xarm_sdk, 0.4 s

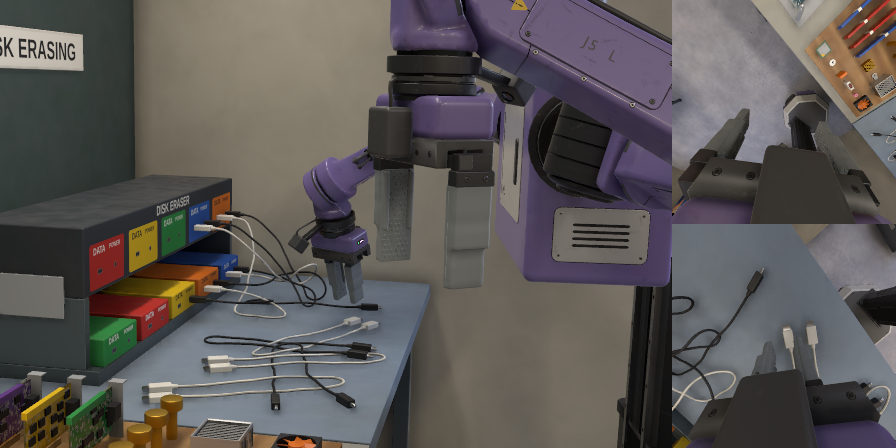R 360 -370 918, -16 -23 -96, -82 58 0, 28. L 256 523 1161, 0 0 -100, 48 -88 0, 94. Base. Camera 281 1201 1292, 7 -99 -16, -100 -7 2
right.set_servo_cartesian([360.2, -370.2, 917.6, 179.9, -16.1, -125.3])
right.set_gripper_position(251)
left.set_servo_cartesian([256.0, 522.9, 1160.6, 180.0, 0.0, 28.9])
left.set_gripper_position(850)
base.move(0.0, 0.0, 0.0)

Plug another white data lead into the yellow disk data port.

right.set_servo_cartesian([355.0, -364.1, 882.6, 180.2, -15.9, -125.5])
left.set_servo_cartesian([256.1, 523.1, 1160.5, 179.9, 0.1, 28.9])
